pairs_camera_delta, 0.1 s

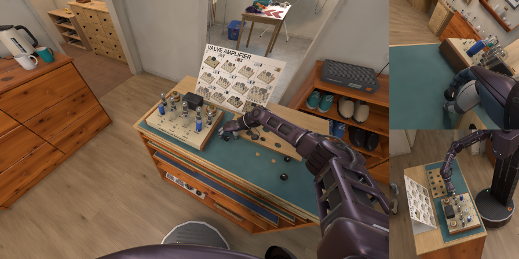R 159 41 714, -2 61 80, -97 -21 14, 36, tips 13 15 104, 20 63 105, 5 64 105, -9 34 52, -18 34 47. Base. Head 5 52. Camera 611, 0 -62 -79

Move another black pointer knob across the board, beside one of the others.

position x=+0 y=+0 z=+0 grip=+1 thumb thumb_x=+0 thumb_y=-1 thumb_z=+0 index index_x=+0 index_y=+0 index_z=+0 middle middle_x=+0 middle_y=+0 middle_z=+0 ring ring_x=+0 ring_y=+0 ring_z=+3 little little_x=+0 little_y=+0 little_z=+1 | base forward=+0 left=+0 turn_left=+0.0
